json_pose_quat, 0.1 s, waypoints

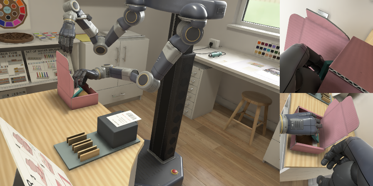R 440 -286 1013, 6 -3 -100, 48 87 0, 21, tips 15 29 124, 21 65 125, 4 65 125, -12 65 122, -27 68 109. L 500 -95 882, 71 47 -52, -65 16 -74, 4, tips 16 -37 125, 20 -57 126, 4 -55 125, -12 -53 121, -28 -52 109. Base. Camera 933 900 1389, -59 -68 -43, -78 61 10
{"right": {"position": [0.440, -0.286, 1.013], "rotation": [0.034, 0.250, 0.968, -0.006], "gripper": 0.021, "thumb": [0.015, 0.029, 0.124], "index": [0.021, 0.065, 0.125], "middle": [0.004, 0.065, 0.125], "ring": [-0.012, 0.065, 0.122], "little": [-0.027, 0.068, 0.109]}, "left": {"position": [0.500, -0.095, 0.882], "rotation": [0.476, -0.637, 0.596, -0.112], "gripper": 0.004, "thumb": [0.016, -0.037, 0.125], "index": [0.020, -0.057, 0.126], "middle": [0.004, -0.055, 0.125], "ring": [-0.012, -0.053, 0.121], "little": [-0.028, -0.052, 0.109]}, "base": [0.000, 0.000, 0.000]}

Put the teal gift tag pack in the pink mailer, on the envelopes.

{"right": {"position": [0.441, -0.286, 1.013], "gripper": 0.020, "thumb": [0.015, 0.029, 0.125]}, "left": {"position": [0.501, -0.095, 0.881], "rotation": [0.475, -0.637, 0.596, -0.113], "gripper": 0.000, "thumb": [0.016, -0.059, 0.116], "index": [0.020, -0.043, 0.120], "middle": [0.005, -0.050, 0.123], "ring": [-0.012, -0.051, 0.121]}}
